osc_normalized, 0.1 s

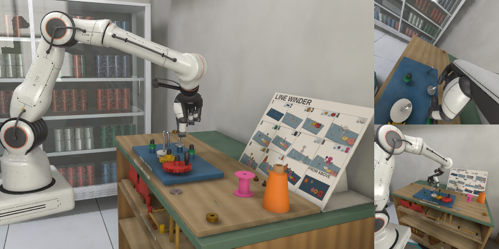R 563 -160 100, 0 0 -100, 50 87 0, 25, tips 23 34 154, 23 99 156, 9 62 99, -15 59 86, -31 56 78. Base. Camera -91 -1173 389, 55 81 -20, 83 -55 2

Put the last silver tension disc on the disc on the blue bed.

[-0.075, -0.102, 0.060, 0.002, 0.010, -0.121, 0.62, 0.000, 0.000, 0.000, 0.000, 0.000, 0.000, 0.000, -0.005, 0.013, 0.000, 0.001, 0.015, 0.005, -0.004, 0.007, 0.000, 0.000, 0.000]
